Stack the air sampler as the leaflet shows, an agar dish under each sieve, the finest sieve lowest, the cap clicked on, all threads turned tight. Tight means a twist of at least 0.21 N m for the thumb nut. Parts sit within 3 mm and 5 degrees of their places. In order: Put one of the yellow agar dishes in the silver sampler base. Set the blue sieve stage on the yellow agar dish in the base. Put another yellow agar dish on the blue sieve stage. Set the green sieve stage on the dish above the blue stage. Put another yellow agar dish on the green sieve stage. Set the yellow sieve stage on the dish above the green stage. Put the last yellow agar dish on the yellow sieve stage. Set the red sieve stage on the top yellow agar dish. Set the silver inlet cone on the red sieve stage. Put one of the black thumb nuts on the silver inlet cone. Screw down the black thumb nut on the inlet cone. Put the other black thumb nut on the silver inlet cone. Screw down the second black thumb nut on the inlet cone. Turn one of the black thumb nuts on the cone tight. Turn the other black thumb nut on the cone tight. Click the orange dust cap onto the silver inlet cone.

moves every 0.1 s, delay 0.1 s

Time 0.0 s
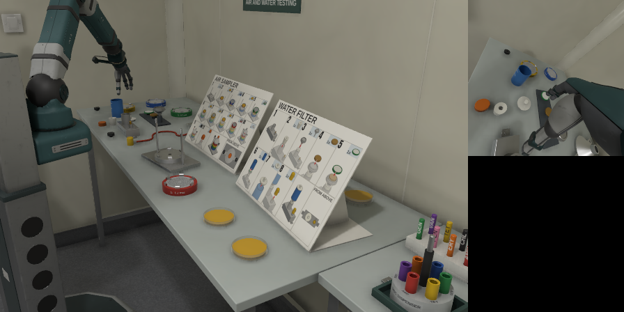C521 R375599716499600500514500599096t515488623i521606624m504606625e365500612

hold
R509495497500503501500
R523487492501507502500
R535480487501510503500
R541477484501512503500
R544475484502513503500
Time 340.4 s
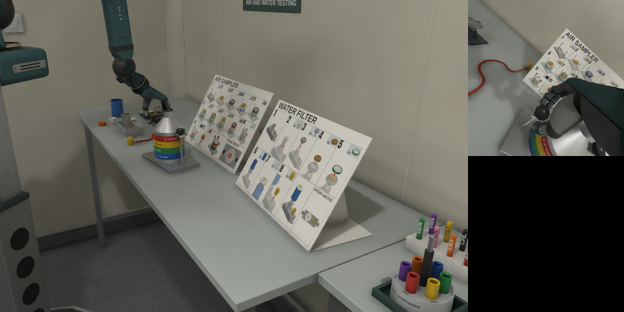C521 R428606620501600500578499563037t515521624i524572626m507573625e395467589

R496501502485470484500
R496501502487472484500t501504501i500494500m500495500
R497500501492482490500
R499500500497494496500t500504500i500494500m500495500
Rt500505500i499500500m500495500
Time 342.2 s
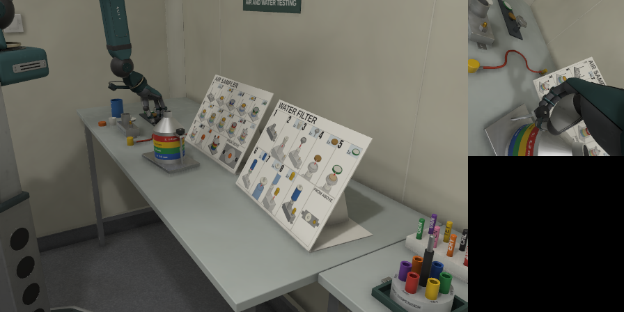C521 R428606620514598490560500580022t512529624i524565625m507566625e394467590

R502499498507516508500t508527490
R502500498507516508500
R502500497508516508500
R502500497508516507500
R502500497509516507500
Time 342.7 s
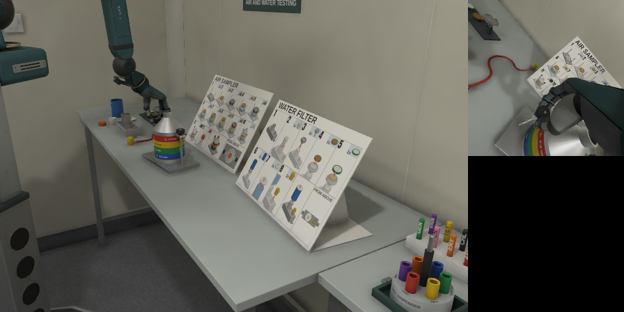C521 R428606620498600502580500560021t512529624i524564625m507566625e395467589

R502500497509516506500
R502500497510516505500t509527490m498485494
R501500497509514504500
R501500498506509503500
R501500498
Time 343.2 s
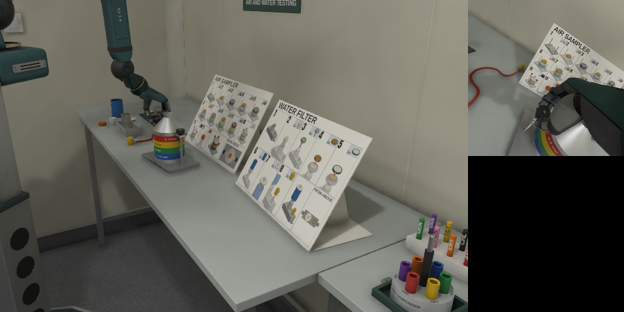C521 R428606620493598519592500539021t512529624i524564625m506567625e397468588

Rt510527490
hold
Rt508521493i498491497m500488496
Rt502507498i499497499m500496499
Rt499499500i500501500m500501500
Rt500497500i500503500m499503500
Rt500495500i500504500m500505500
Rt502492500i499507500m500507500
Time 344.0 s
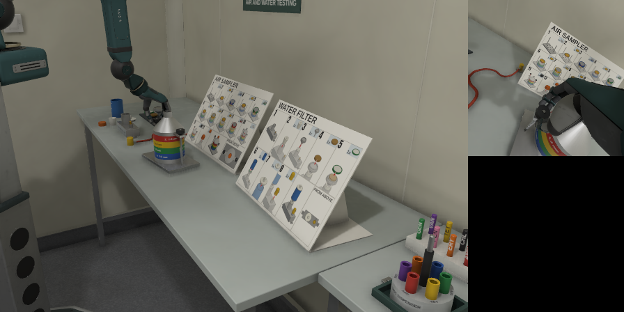C521 R428606620492598519593500538026t512527624i525567625m506569625e397468588

Rt502494500m501503500
Rt502497500i500503500
hold
Ri500499500
hold
